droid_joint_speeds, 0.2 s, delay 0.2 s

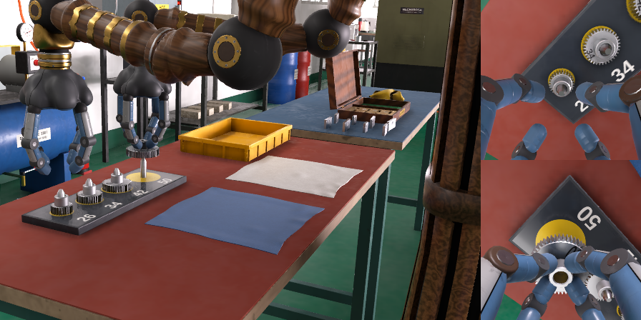R joints 10 21 -36 81 12 -98 -64, 656 -78 108, 0 0 -100, 0 100 0, 19, tips 0 -19 178, 19 0 179, 0 20 178, -20 0 179. L joints 11 16 -18 87 5 -102 97, 657 206 121, 0 0 -100, -1 -100 0, 54, tips 0 36 179, 37 0 179, 0 -37 179, -37 0 179. Torso joints 599. Base. Camera -106 1048 424, 40 -88 -26, -91 -42 4

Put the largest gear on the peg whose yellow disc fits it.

[-0.01, 0.00, 0.00, -0.11, -0.01, 0.11, -0.01, 0.97, 0.000, 0.000, 0.000, 0.000, 0.000, 0.000, 0.000, 0.000, 0.000, 0.000, 0.000, 0.000, 0.00, 0.00, 0.00, 0.00, 0.00, 0.00, 0.00, 0.72, 0.000, 0.000, 0.000, 0.000, 0.000, 0.000, 0.000, 0.000, 0.000, 0.000, 0.000, 0.000, 0.000, 0.000, 0.000, 0.00]
